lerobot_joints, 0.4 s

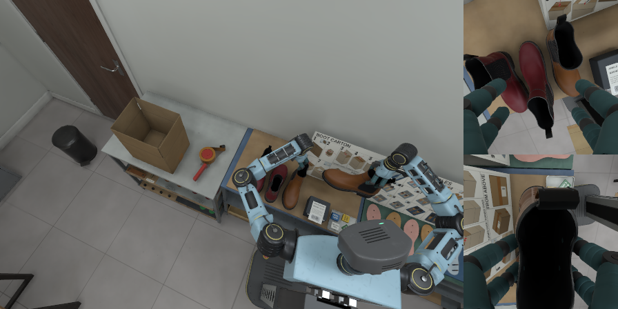R joints 90 42 -75 95 95 -106 -119, 483 -176 436, -7 2 -100, -99 13 7, 43, tips 19 -28 130, 19 31 131, -19 29 131, -19 -28 130. L joints 67 38 -61 94 68 -99 109, 531 170 342, 11 -2 -99, -49 -87 -4, 75, tips 18 46 131, 19 -46 131, -19 -46 131, -19 46 131. Torso joints 936. Base. Camera -74 338 1482, 43 12 -89, 26 -96 0
{"right_j1.pos": 89.8, "right_j2.pos": 41.9, "right_j3.pos": -75.2, "right_j4.pos": 94.8, "right_j5.pos": 94.9, "right_j6.pos": -105.7, "right_j7.pos": -118.6, "right_grip.pos": 39, "right_thumb_x.pos": 18.9, "right_thumb_y.pos": -28.3, "right_thumb_z.pos": 129.7, "right_index_x.pos": 18.6, "right_index_y.pos": 31.0, "right_index_z.pos": 130.5, "right_middle_x.pos": -18.6, "right_middle_y.pos": 29.5, "right_middle_z.pos": 130.6, "right_ring_x.pos": -18.6, "right_ring_y.pos": -27.6, "right_ring_z.pos": 130.4, "left_j1.pos": 66.7, "left_j2.pos": 37.7, "left_j3.pos": -61.3, "left_j4.pos": 94.4, "left_j5.pos": 67.9, "left_j6.pos": -99.2, "left_j7.pos": 109.4, "left_grip.pos": 67, "left_thumb_x.pos": 18.5, "left_thumb_y.pos": 45.5, "left_thumb_z.pos": 131.2, "left_index_x.pos": 18.6, "left_index_y.pos": -45.5, "left_index_z.pos": 130.9, "left_middle_x.pos": -18.6, "left_middle_y.pos": -45.8, "left_middle_z.pos": 131.2, "left_ring_x.pos": -18.6, "left_ring_y.pos": 45.6, "left_ring_z.pos": 131.2, "t1.pos": 936.4, "forward.pos": 0.0, "left.pos": 0.0, "turn_left.pos": 0.0}

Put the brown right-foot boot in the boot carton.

{"right_j1.pos": 109.6, "right_j2.pos": 51.7, "right_j3.pos": -83.1, "right_j4.pos": 103.4, "right_j5.pos": 111.9, "right_j6.pos": -110.0, "right_j7.pos": -122.2, "right_grip.pos": 26, "right_thumb_x.pos": 18.8, "right_thumb_y.pos": 3.0, "right_thumb_z.pos": 117.1, "right_index_x.pos": 18.6, "right_index_y.pos": -17.2, "right_index_z.pos": 104.8, "right_middle_x.pos": -18.6, "right_middle_y.pos": -17.7, "right_middle_z.pos": 104.1, "right_ring_x.pos": -18.6, "right_ring_y.pos": 18.5, "right_ring_z.pos": 103.5, "left_j1.pos": 60.4, "left_j2.pos": 24.0, "left_j3.pos": -63.5, "left_j4.pos": 82.7, "left_j5.pos": 56.4, "left_j6.pos": -92.3, "left_j7.pos": 131.1, "left_grip.pos": 67, "left_thumb_x.pos": 18.5, "left_thumb_y.pos": 45.7, "left_thumb_z.pos": 131.2, "left_index_x.pos": 18.6, "left_index_y.pos": -45.9, "left_index_z.pos": 130.7, "left_middle_x.pos": -18.6, "left_middle_y.pos": -46.2, "left_middle_z.pos": 131.5, "left_ring_x.pos": -18.6, "left_ring_y.pos": 46.5, "left_ring_z.pos": 131.1, "t1.pos": 936.0, "forward.pos": -0.1, "left.pos": 0.0, "turn_left.pos": 0.0}
